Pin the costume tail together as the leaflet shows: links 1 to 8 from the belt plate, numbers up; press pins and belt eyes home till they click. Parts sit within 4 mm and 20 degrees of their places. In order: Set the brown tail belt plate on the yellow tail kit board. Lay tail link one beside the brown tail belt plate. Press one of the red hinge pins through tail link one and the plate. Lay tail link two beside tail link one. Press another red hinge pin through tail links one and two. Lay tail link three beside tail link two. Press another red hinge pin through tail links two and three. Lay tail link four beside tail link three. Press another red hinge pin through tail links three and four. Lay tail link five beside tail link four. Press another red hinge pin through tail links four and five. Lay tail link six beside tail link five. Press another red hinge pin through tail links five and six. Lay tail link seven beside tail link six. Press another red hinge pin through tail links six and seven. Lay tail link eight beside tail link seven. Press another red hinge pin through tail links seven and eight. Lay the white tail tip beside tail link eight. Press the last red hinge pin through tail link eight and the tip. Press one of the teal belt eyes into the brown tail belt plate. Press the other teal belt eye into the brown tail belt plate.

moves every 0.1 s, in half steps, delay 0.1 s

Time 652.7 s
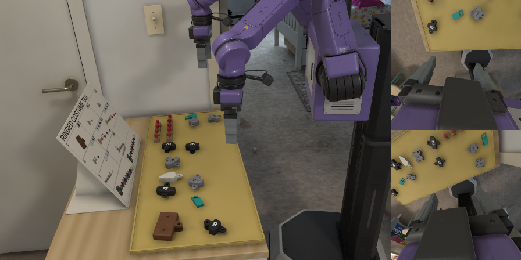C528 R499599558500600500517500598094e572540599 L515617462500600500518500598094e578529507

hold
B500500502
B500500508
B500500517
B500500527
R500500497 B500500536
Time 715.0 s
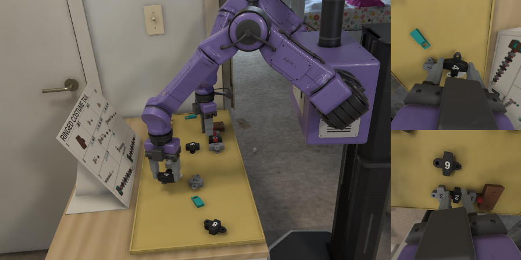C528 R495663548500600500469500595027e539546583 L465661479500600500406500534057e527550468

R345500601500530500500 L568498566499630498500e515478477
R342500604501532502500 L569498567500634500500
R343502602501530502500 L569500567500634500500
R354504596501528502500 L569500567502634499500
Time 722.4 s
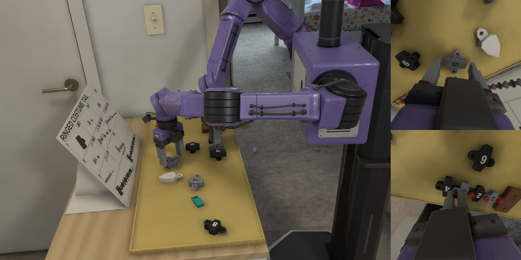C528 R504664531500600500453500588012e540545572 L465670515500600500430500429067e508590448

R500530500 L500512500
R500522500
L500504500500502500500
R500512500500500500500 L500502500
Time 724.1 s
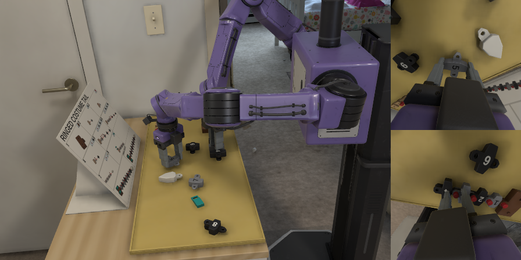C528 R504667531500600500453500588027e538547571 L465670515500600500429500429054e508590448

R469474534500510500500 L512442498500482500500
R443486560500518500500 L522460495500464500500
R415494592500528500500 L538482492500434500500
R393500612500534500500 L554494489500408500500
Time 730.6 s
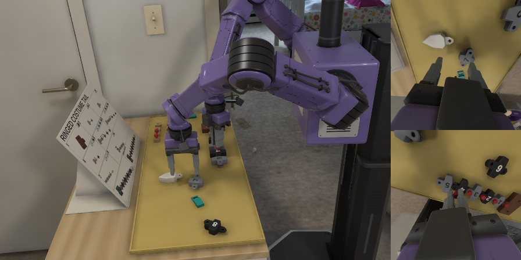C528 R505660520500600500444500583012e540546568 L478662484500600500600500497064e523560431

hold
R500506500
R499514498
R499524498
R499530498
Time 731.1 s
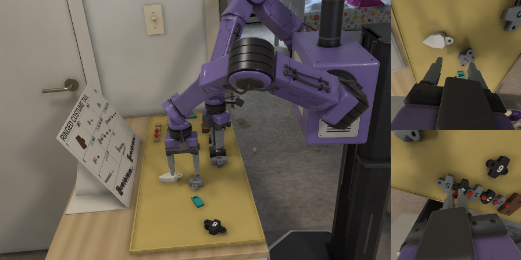C528 R505661520500600500444500583012e539546567 L478662484500600500600500497064e523560431

R500534500
R500536500
R500534500
R500532500
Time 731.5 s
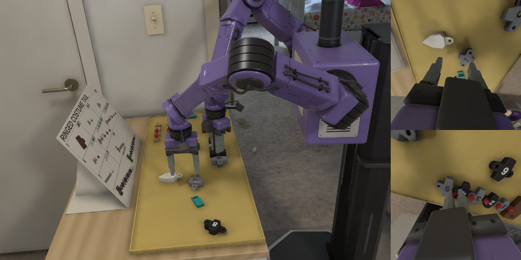C528 R505665519500600500444500583012e538548565 L478662484500600500600500497064e523560431

R500522500
hold
L498500501
hold
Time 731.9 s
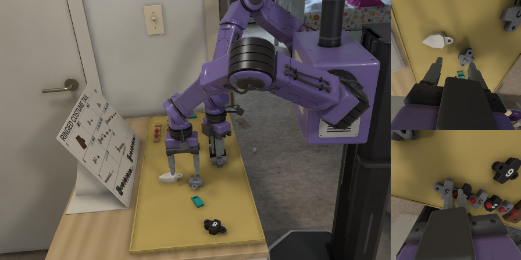C528 R505669519500600500444500583012e537550564 L478661484500600500600500497064e522560431

hold
R501504502
R501502502499500498515
hold
hold
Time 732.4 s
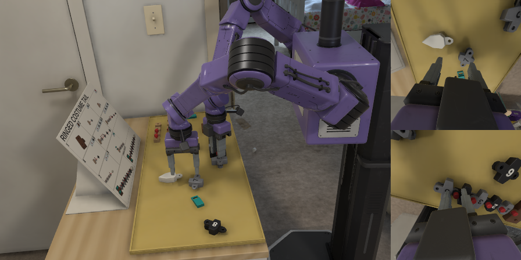C528 R505669519500600500444500583027e536550564 L478662484500600500600500497064e523560431

hold
R500496500
R500486500
R497474500 L500500503
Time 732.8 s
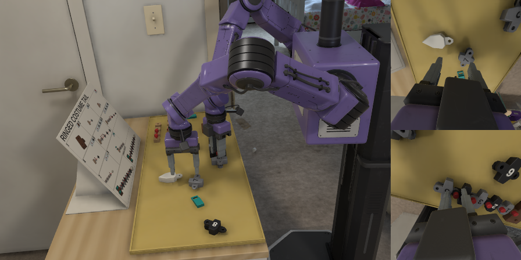C528 R505669520500600500444500583027e536550564 L478661484500600500600500497064e523560431

R497464503500502500500 L501500510
R492462509501504502500 L501500517
R476472530501514502500 L503500529
R455484553500524500500 L503502541
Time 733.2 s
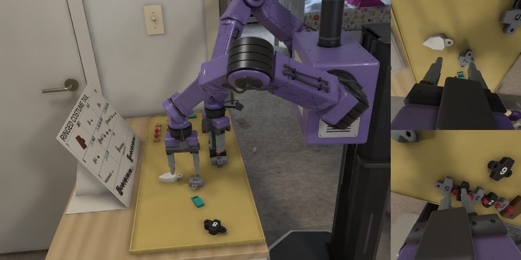C528 R505664520500600500445500584027e538548566 L478661486500600500600500497064e522560432

R429494583500536500500 L505502559
R409498607500546500500 L506502573
R395498624500554500500 L508502587
R391498632500558500500 L510502596
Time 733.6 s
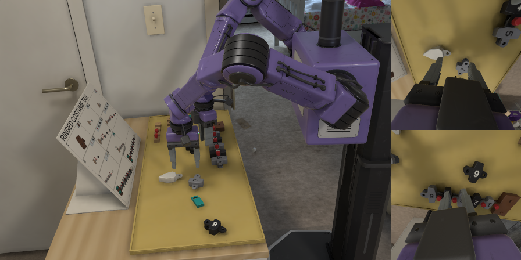C528 R494662532500600500462500593027e537548572 L479662495500600500600500497064e520559438

R387496633500560500500e476532562 L509502604e482514575
R388498635500560500500 L510502609
R387498636500560500500 L511502613
R387498636501560502500 L510502614
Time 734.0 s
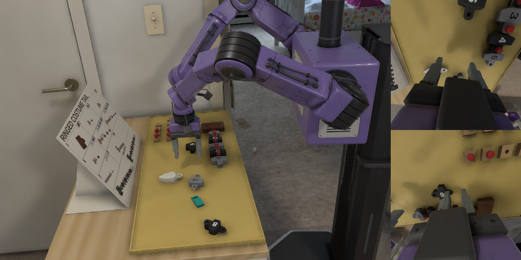C528 R476662553500600499493501600027e534552582 L480662511500600499600500497064e518561450

R387498636501560502500 L510502614
R389498632501558502500 L510502612
R398498621501554502500 L511506603
R412498604501546502500 L509510589
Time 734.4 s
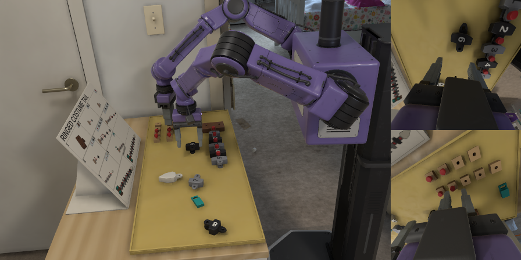C528 R459662574500600499525501597027e529560588 L481662528500600499600500497064e516564464

R437498574501534502500 L507516565e497530547
R459498547501522502500 L503516541
hold
R491498508 L501506507
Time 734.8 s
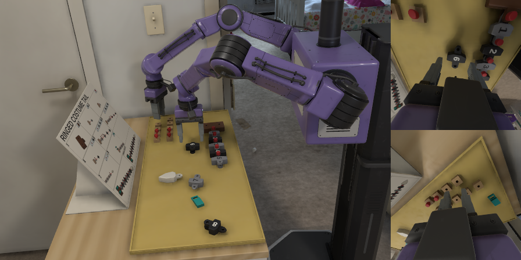C528 R449662586500600500543500590027e524570591 L482665539500600499600500497064e516569473

hold
hold
hold
L500500500
hold
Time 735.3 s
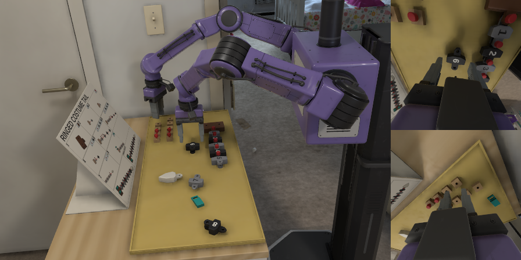C528 R448661587500600500544500590027e524571591 L482665539500600500600500497064e516570474

hold
R500500497
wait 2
L500514500
L501526502
L503538500
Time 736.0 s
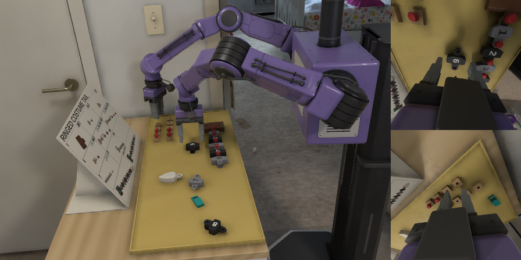C528 R448661586500600500544500590027e524571590 L482665539500600500600500497064e516570474

L501540502
L502532499
L500520500500500500473
hold
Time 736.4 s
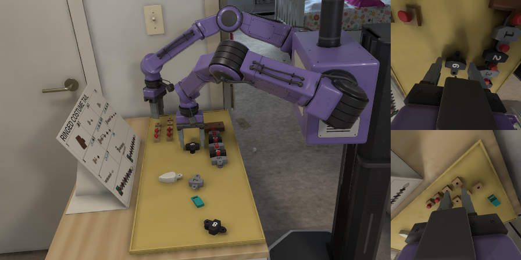C528 R448662586500600500544500590027e524571590 L483671540500600500600500497064e515573476

hold
hold
L500498500
R498500494 L500484500
R497500484 L502466499
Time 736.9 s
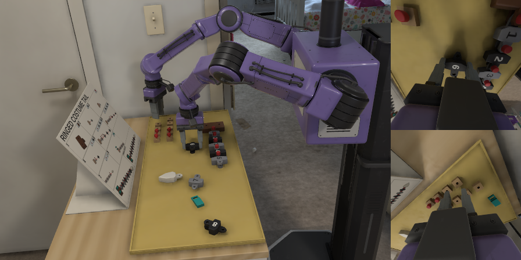C528 R448661586500600500544500590027e524571590 L482672540500600500600500497050e515573476

R498502460 L502444499
R496504436 L503432495
R495510419 L512442480
R494516414 L522460458500498500500
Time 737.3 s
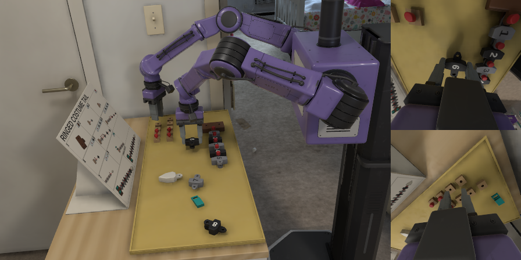C528 R447662582500600500544500590027e523571588 L483666539500600500600500497050e516569474

R494518430 L541480424500496500500e512448433
R496518451 L557492393500492500500e517440411
R499512474 L572496367499492498500
L581498354499490498500
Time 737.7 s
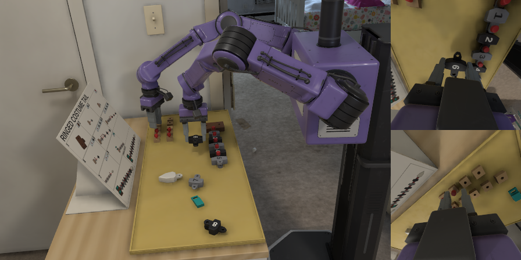C528 R446664570500600500544500590027e522573581 L487661530499600500600501499050e518561466

L583500350499490498500
L581506357499490498500
R500500500 L569520377e536470418
L554536405499494498500
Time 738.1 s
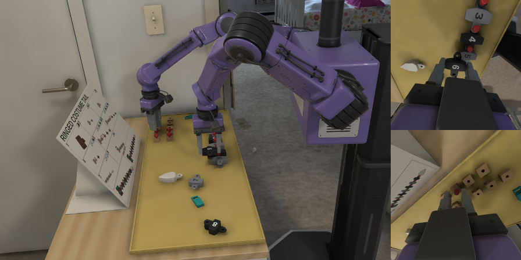C528 R446665569500600500544500590027e521574581 L500661508499600501600501504050e525550449

L535544439
L517544467499498498500
L507530486
hold
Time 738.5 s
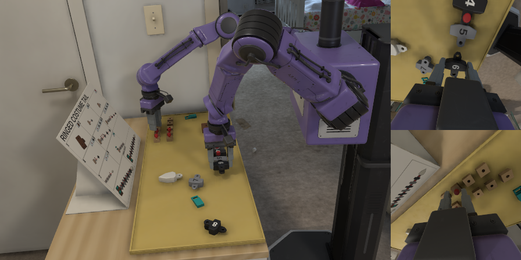C528 R446665569500600500544500590027e521574581 L507666496500600500600500507050e527549443

L502506499
hold
hold
hold
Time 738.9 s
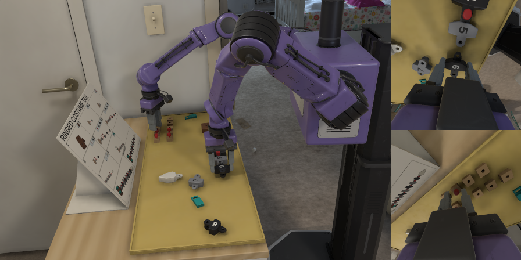C528 R446665569500600500544500590027e521574581 L507668495500600500600500507050e526550444

R500504500 L498512501
R500508500 L500520503
R502512499 L499524506
R500514500 L499520508
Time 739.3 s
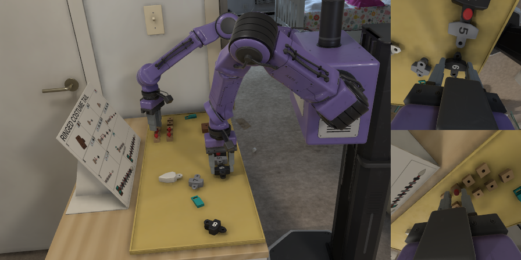C528 R446666569500600500544500590027e521574581 L507670495500600500600500507050e526551444

R501514502 L498512517
R501512502 L499506524
R502510499 L499502530
R500508500 L498500533
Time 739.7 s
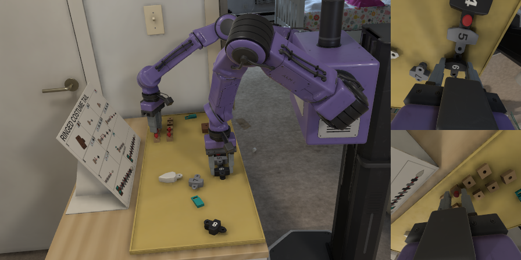C528 R447668569500600500544500590027e521575581 L507672497500600500600500507050e524552447

R500506500 L499500527
L498500520
hold
R502500499499500498473 L501500504500500500510
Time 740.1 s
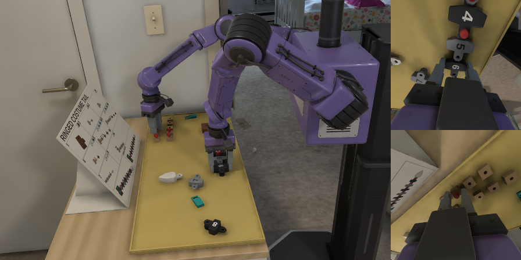C528 R447669569500600500544500590027e521576581 L506672502500600500600500507050e523553451

hold
R500500500
R500500500500500500500
R500498500 L500498500
R500482500 L500484500
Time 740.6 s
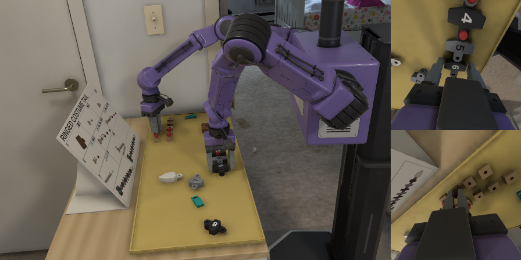C528 R447669569500600499544500590012e521576581 L506672502500600500600500507060e523553451

R500462500 L500468500
R500440500e511468509 L499452498
R502430499 L499444496500496500500
R508440494500494500500 L494454487500480500500e521478469
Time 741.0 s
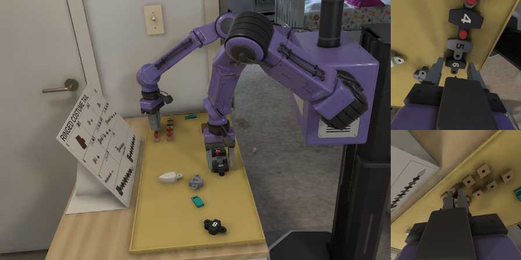C528 R446665569500600500544500590012e522574581 L506669502500600500600500507060e525551450

R519462482502486499500 L489470475500460500497
R542484457502468499500 L480488457500430500500
R566494429502448499500 L471496441500406500500
R595498402500428500500 L468498428500388500500
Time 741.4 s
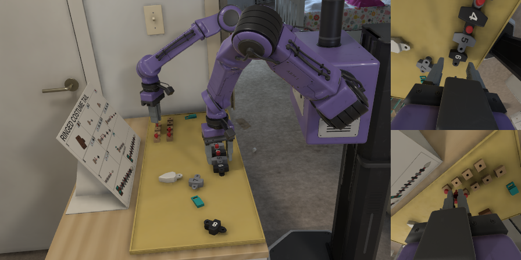C528 R449657567500600500538500592012e524568582 L505663499500600500597500523057e528547446

R616498383500414500500 L466496422500378500500e529474494
R628498372499404498500 L466496419500374500500e529476497
R631500367499400498500 L463498419500372500500e526480499
R632500364500400497500 L462498417500372500500e521482506
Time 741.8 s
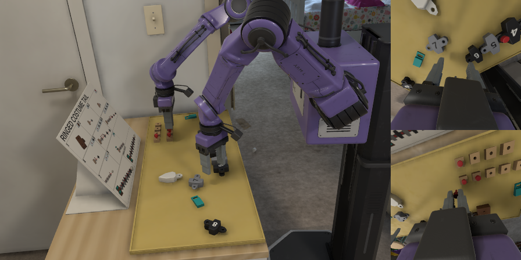C528 R465657550499600500497500600012e530557579 L500662488500600500565500576057e533543445

R632500364499400498500e525468471 L461498418498372501500e518484509
R633500366500400500500e520476468 L462496420498372501500
R631500367499400498500 L463498419498372501500
R622506378499408498500 L463498419500372500500
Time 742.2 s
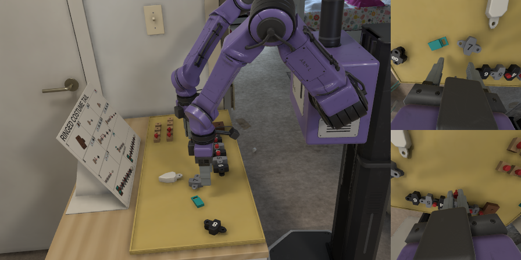C528 R485657529500600500446500584012e534551574 L494662475500600500501500600057e536540446

R605512392499418498500 L463498419500372500500
R578518419500440500500 L462498420500372500500
R552520446500460500500 L463498421498376501500
R527516473 L467498429498386501500
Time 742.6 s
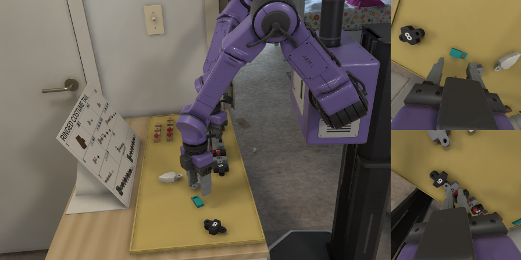C528 R502658512500600500414500551012e536550567 L488662462500600501436500577057e537540448

R512510490 L472496438498402501500
L478498455500428500500
L487498469500454500500
L494500484500476500500
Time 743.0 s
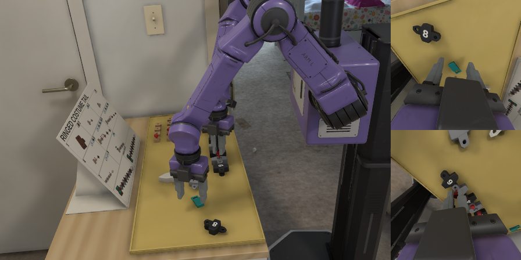C528 R506660508500600500410500543012e535551565 L483662452500600500405500530057e535540450

hold
hold
hold
hold
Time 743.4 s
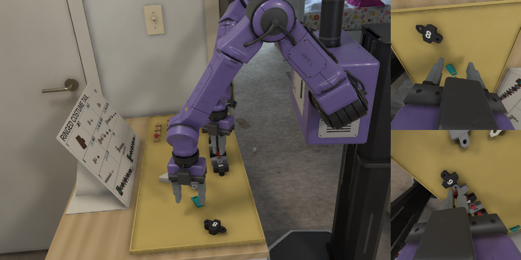C528 R506660508500600500410500543012e535551565 L483662450500600500402500520057e535541450

L500500500
R500504500
R500510497
R500520497
R500526497
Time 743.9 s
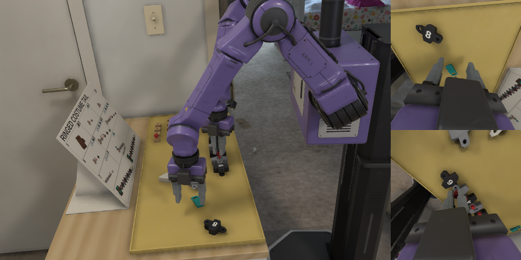C528 R506661508500600500410500543012e535551565 L483662450500600500402500520057e535541450

R500532497
R499534498
R500534500
R500532500
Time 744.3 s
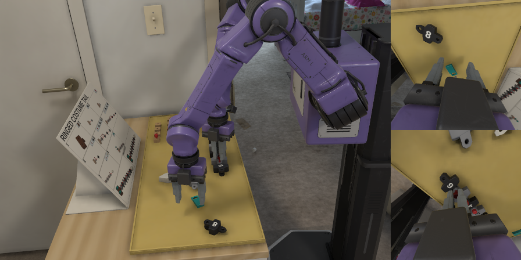C528 R506666508500600500410500543012e534553563 L483662450500600500402500520057e535541450

R500528500
hold
hold
hold
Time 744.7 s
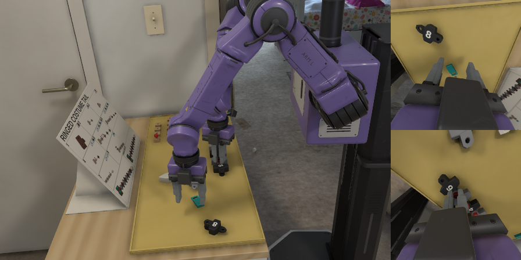C528 R506669508500600500410499543012e533555561 L483662450500600500402500520057e535541451

R500506500
R500502500499500498515
hold
hold
R500498500500500500500
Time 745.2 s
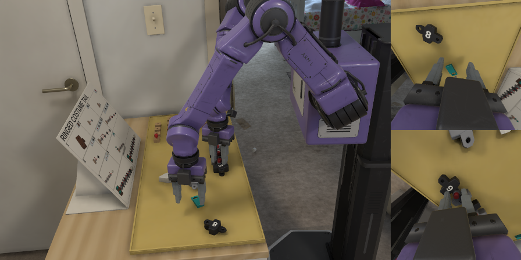C528 R506669508500600500410500543027e533555561 L483662450500600500402500520057e535541450

R501496502
R500486500 L501500504
R500474500 L501500510
R497464503500502500500 L502500527e501500510
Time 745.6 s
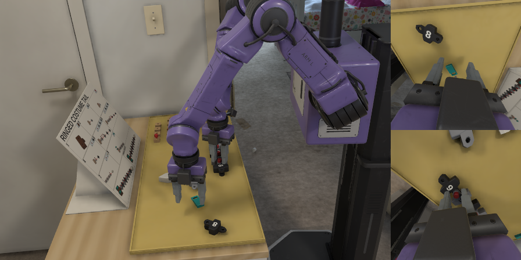C528 R506668508500600500410500543027e533555561 L483662450500600500402500520057e535541450

R492464512500506500500 L504500546e499500521
R477472535500516500500e501488533 L506502573e501500538
R455486561500530500500 L509504594e501500557
R430494595500546500500 L509504617e501504570
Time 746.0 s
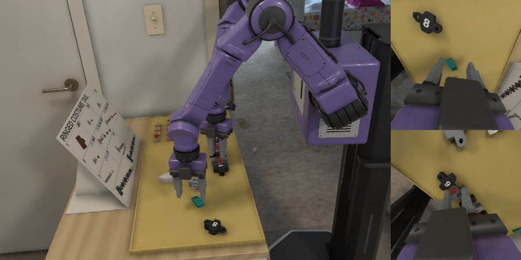C528 R504663510500600500412500547027e534552564 L483662457500600500402500520057e535540453

R411500618500558500500 L510506627e503506576
R400500636500566500500 L510508624e502510571
R395500642500568500500 L510512609e500514562
R393500644500570500500 L508516579e497514547
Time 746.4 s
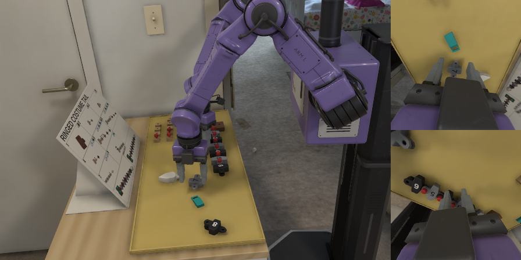C528 R490663528500600500430500571027e533552573 L485663476500600500402500520057e535541465

R392500642500570500500 L505516550e494514531
R392500642502572499500 L503514526e494510515
R394500641503570500500 L501508510500500500500e495506504
R401504632503564500500 Le497502500
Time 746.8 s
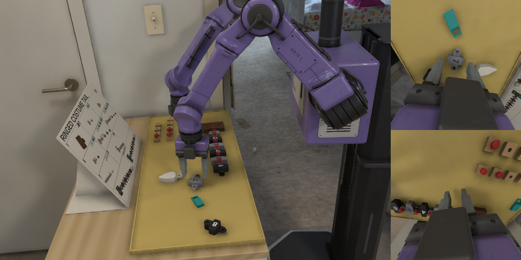C528 R473663550501600499462501592027e531556583 L486665484500600500402500520057e535543471

R414508616501556502500 L500500500
R438514585501542502500
R461514553501526502500
R481512527501514502500
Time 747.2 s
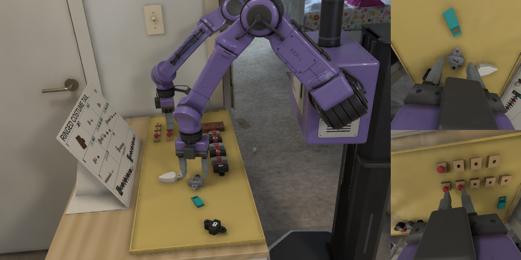C528 R461664567501600500491500600027e527562588 L485665485500600500402500520057e535543471

hold
hold
hold
hold
L500512500
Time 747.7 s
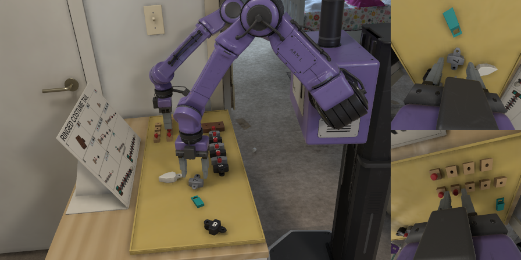C528 R459665570500600500495500600027e526564589 L485665485500600500402500520057e535543471

L502526499
L502538499
L502540499
L500530500
